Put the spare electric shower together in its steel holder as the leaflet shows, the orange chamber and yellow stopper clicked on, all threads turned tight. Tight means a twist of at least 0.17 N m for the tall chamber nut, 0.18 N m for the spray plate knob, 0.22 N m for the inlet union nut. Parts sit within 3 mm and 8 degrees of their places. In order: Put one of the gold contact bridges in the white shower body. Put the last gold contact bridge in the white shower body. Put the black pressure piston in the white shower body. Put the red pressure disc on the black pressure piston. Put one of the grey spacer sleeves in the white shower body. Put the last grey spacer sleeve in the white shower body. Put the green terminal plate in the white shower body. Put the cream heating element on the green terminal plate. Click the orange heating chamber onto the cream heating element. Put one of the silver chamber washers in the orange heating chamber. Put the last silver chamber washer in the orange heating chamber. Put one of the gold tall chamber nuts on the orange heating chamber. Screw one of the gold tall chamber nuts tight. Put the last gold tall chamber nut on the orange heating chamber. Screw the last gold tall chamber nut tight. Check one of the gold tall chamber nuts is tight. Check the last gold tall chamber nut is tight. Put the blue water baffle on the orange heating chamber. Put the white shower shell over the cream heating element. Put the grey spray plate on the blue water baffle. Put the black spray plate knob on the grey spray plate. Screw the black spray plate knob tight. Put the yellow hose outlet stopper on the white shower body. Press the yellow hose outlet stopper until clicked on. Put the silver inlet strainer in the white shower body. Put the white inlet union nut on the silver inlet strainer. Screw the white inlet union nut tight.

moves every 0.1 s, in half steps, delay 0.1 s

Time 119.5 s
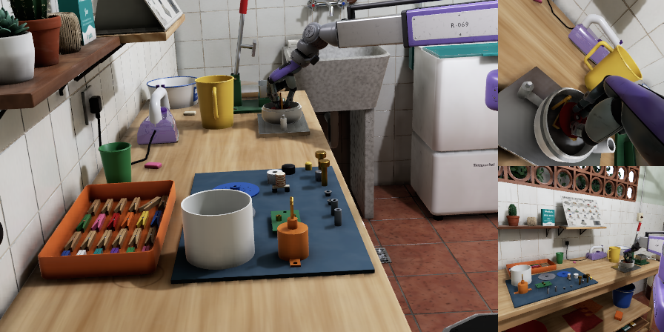C519 R522612722498600507400498499013t514532622i523560622m506559623r492528564l483531556e569559705

Rt500497500i500503501m500503500
Rt500493500i500508500m500509500r500500503l500499504
Rt501494500i500508500m500509500r499500503l500500505
Rt501497500i500506500r499501508l500501509
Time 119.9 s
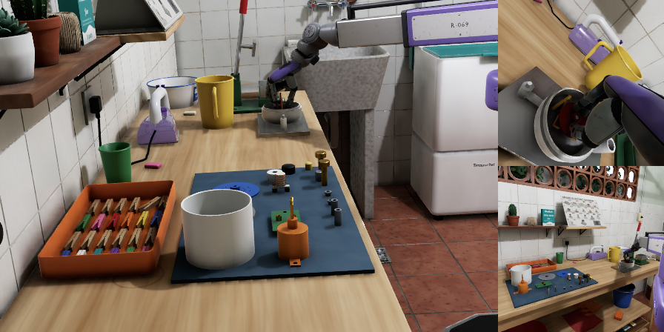C519 R522612722498600507400498499026t514526622i523567623m506567623r493528567l483530559e569559705

Rl500501506
Rl500500506
Rr499501503l500500505
Rr499501503
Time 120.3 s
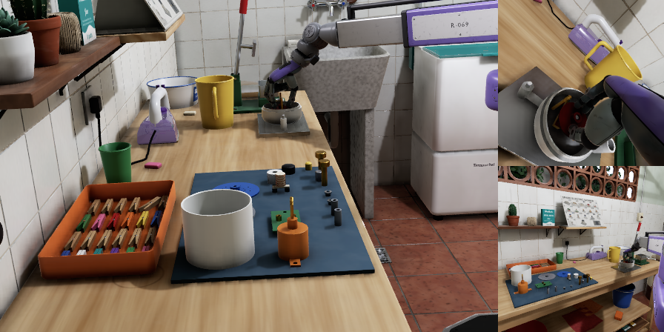C519 R522612722498600507400498499029t515526622i523569623m506569623r492530574l482531566e569559705

Rr500501503
Rm501500500r500501502l500501502
Rl500501502
hold
R501490494i500499500
R502474486500498500500t501505499i500497499m500498499r500500498l501500500
